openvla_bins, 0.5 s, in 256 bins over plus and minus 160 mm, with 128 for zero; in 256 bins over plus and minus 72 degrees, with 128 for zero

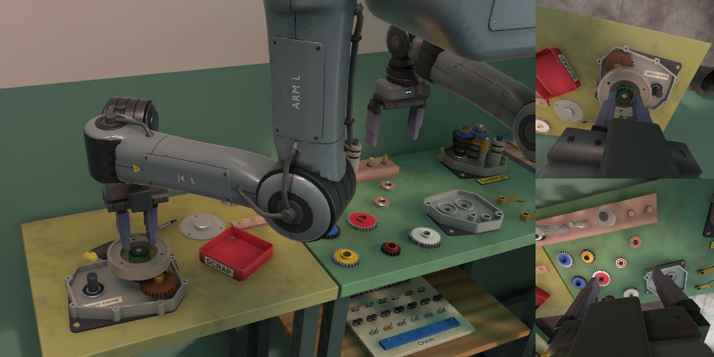R 264 -91 1249, -5 87 50, 91 -16 38, 94. L -214 97 971, -5 87 50, -91 17 -38, 32. Base. Camera 682, 5 -87 -50

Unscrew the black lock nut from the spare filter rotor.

128 128 128 128 128 128 255 127 140 136 128 128 128 87 128 128 128
